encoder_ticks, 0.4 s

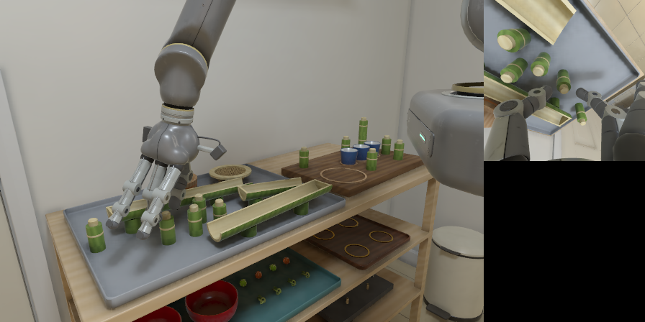R joints 19 40 21 116 -36 19 -71, 593 3 86, 20 6 -98, -3 100 5, 44, tips 0 -35 176, 30 125 157, 0 33 178, -30 122 159. Torso joints 844. Base. Camera 240 514 355, 33 -90 -29, -94 -33 -4
2267,2499,2282,3370,1633,2267,1240,44,0,-35,176,30,125,157,0,33,178,-30,122,159,844,0,0,2048

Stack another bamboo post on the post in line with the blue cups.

2238,2530,2248,3364,1625,2228,1270,44,0,-35,176,30,124,157,0,33,178,-30,125,156,844,0,0,2048
